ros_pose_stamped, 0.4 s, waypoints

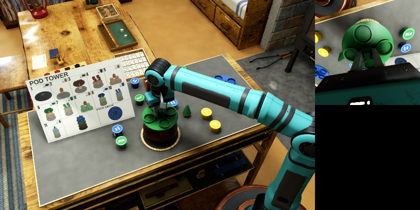R 564 260 176, -1 0 -100, 19 98 0, 27. Camera -93 673 1097, 57 -35 -75, -55 -84 -2
pose: {position: {x: 0.5640, y: 0.2596, z: 0.1760}, orientation: {x: -0.095, y: -0.995, z: -0.001, w: 0.003}}
gripper: {position: 0.0273}

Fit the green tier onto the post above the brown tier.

pose: {position: {x: 0.5638, y: 0.2597, z: 0.1672}, orientation: {x: -0.095, y: -0.995, z: -0.001, w: 0.003}}
gripper: {position: 0.0194}
